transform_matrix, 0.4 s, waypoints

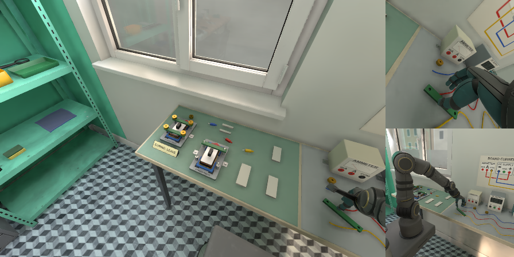R 399 -174 49, 0 0 -100, 86 -51 0, 32, tips 12 17 105, 17 62 105, 3 62 106. Base. Head 26 45. Camera 11 194 593, 63 31 -71, 44 -90 0
matrix: 0.509 0.861 0.003 0.399 0.861 -0.509 -0.003 -0.174 -0.001 0.004 -1.000 0.049; gripper: 0.032; thumb: 0.012 0.017 0.105; index: 0.017 0.062 0.105; middle: 0.003 0.062 0.106
base: 0.000 0.000 0.000
head: 0.459 0.794

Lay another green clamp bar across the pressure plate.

matrix: 0.509 0.861 -0.001 0.399 0.861 -0.509 0.005 -0.173 0.003 -0.003 -1.000 0.013
head: 0.457 0.794
